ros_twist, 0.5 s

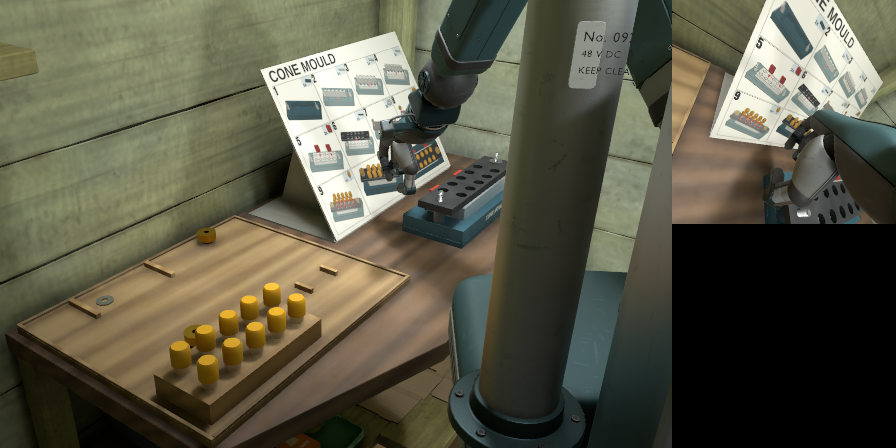R 591 258 87, 2 0 -100, 90 43 2, 20, tips 17 22 107, 17 71 108, 6 43 74. Base. Camera -421 262 515, 89 8 -44, 10 -100 1

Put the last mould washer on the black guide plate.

twist: {linear: {x: -0.175, y: 0.164, z: -0.022}, angular: {x: 0.00, y: -0.01, z: 0.40}}
gripper: {position: 0.020}
thumb: {thumb_x: 0.000, thumb_y: 0.000, thumb_z: 0.000}
index: {index_x: 0.000, index_y: 0.000, index_z: 0.000}
middle: {middle_x: 0.000, middle_y: 0.000, middle_z: 0.000}
cmd_vel: {linear: {x: 0.000, y: 0.000}, angular: {z: 0.000}}
